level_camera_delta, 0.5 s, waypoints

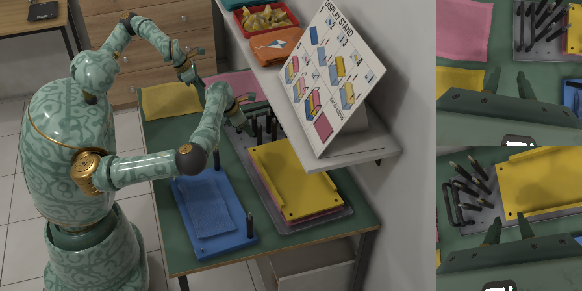R 36 1074 1253, 46 88 14, 31 -1 -95, 35. L -131 1053 1488, 47 88 7, 12 1 -99, 36. Base. Camera 1237, -5 67 74, 100 7 0

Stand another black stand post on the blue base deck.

R514533583501494499500 L502509578500488499500 B500500500
